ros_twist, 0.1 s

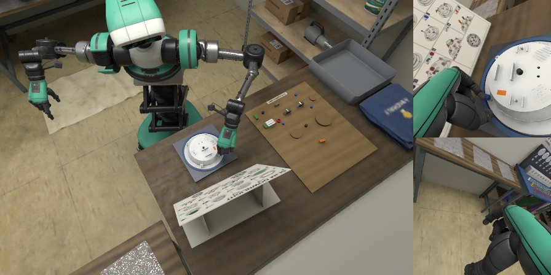R 397 -383 1013, 0 0 -100, 100 1 0, 55, tips 15 -1 125, 15 94 125, 6 43 74, -10 40 66, -22 39 60. L 535 348 855, 2 0 -100, -93 37 -2, 10, tips 15 -29 125, 15 -64 125, 7 -43 74, -10 -40 66, -21 -39 60. Base. Camera 1056 301 1870, -50 -2 -87, 1 100 -3

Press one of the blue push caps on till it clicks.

right_twist: {linear: {x: 0.000, y: 0.000, z: 0.000}, angular: {x: 0.00, y: 0.00, z: 0.00}}
right_gripper: {position: 0.054}
right_thumb: {thumb_x: 0.000, thumb_y: 0.000, thumb_z: 0.000}
right_index: {index_x: 0.000, index_y: 0.000, index_z: 0.000}
right_middle: {middle_x: 0.000, middle_y: 0.000, middle_z: 0.000}
right_ring: {ring_x: 0.000, ring_y: 0.000, ring_z: 0.000}
right_little: {little_x: 0.000, little_y: 0.000, little_z: 0.000}
left_twist: {linear: {x: 0.000, y: 0.000, z: 0.035}, angular: {x: 0.00, y: 0.00, z: 0.00}}
left_gripper: {position: 0.011}
left_thumb: {thumb_x: 0.000, thumb_y: 0.000, thumb_z: 0.000}
left_index: {index_x: 0.000, index_y: 0.000, index_z: 0.000}
left_middle: {middle_x: 0.000, middle_y: 0.000, middle_z: 0.000}
left_ring: {ring_x: 0.000, ring_y: 0.000, ring_z: 0.000}
left_little: {little_x: 0.000, little_y: 0.000, little_z: 0.000}
cmd_vel: {linear: {x: 0.000, y: 0.000}, angular: {z: 0.00}}
